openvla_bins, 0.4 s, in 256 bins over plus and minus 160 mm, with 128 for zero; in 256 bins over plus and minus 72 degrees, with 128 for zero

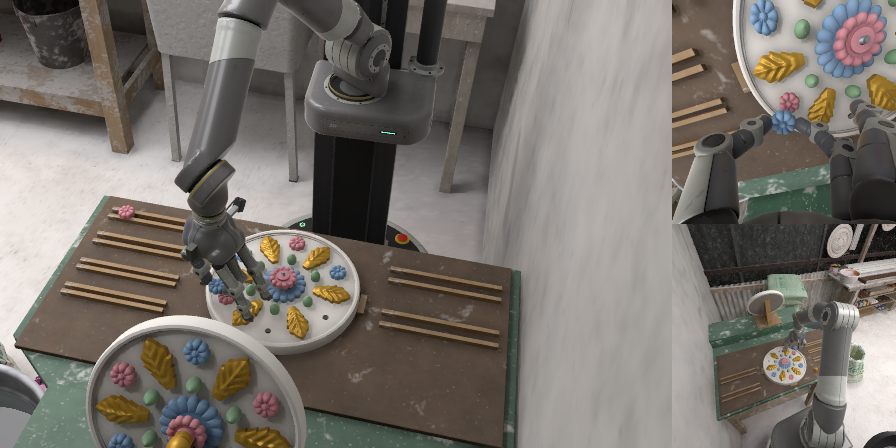R -234 114 1429, -4 70 71, 85 40 -34, 28, tips 0 -28 176, 30 95 177, 0 24 178, -30 95 176. Camera 1959, 4 -71 -70

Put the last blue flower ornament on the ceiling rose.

194 163 99 129 109 109 23 128 128 128 128 128 128 128 128 128 128 128 128
